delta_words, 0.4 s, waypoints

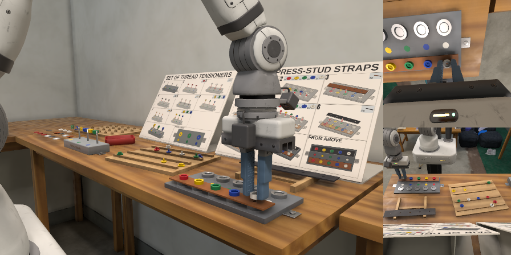R 103 171 483, 0 100 0, 68 0 -73, 18. Camera 212, 0 13 99, 100 2 0

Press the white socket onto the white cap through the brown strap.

R down 16 close 18
